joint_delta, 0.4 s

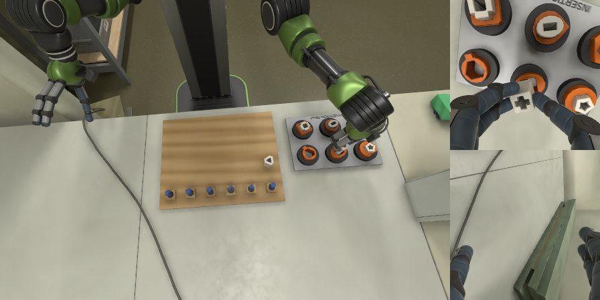R joints 14 -17 139 0 -103 0, 460 -316 255, 82 -21 -53, 51 -13 85, 126, tips 0 -75 146, 12 74 147, -12 74 147. L joints 19 17 81 -37 -92 -102, 535 443 96, 0 -4 -100, -19 98 -4, 17, tips 0 17 145, 12 -15 146, -12 -19 147. Torso joints 645. Base. Camera 771 99 742, -36 -3 -93, 7 100 -6

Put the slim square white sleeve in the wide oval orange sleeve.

R500500500500500500500i500500500m500500500 L507502486497513508485t500489496i500504499m500515495 B500500500
